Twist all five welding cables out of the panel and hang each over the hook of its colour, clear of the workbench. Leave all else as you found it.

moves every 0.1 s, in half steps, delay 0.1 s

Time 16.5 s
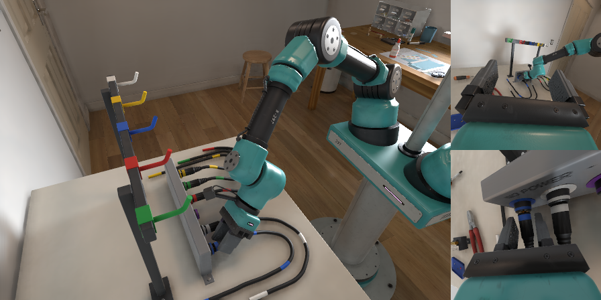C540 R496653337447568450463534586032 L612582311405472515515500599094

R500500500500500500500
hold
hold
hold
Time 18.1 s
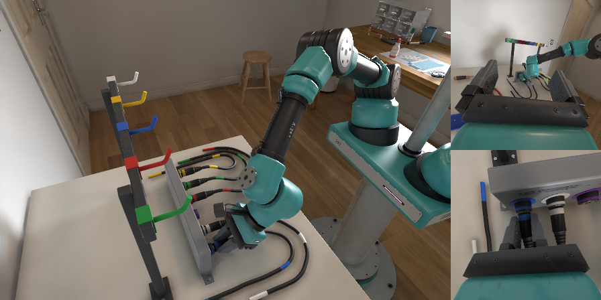C540 R496653337433572483461484591021 L612582311405472515515500599094

R510496503534500516500
R510494503537500515500
R510494503537498515500
R510496501534498516500
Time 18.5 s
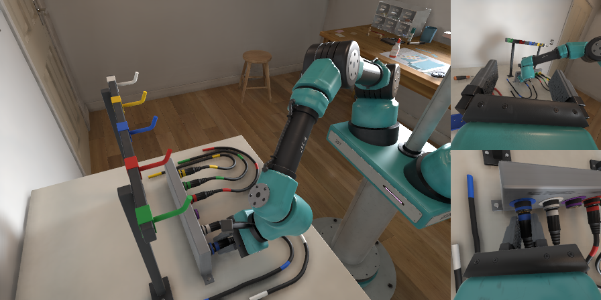C540 R496653338425566502464457583021 L612582311405472515515500599094

R510496501532500516500
R510496501521500509500
hold
R510496501502500500500
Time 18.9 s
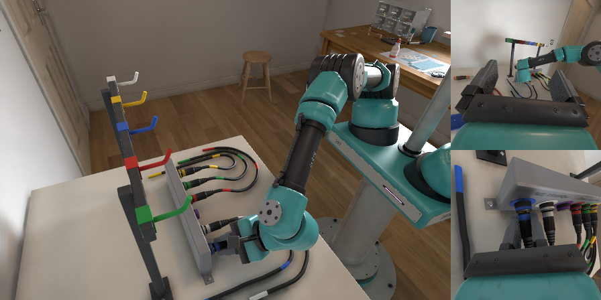C540 R496653338420559513468440573021 L612582311405472515515500599094

L500500500
R512496501504500502500
R512496501515500508500
R512496501527500513500
R512496501535500514500
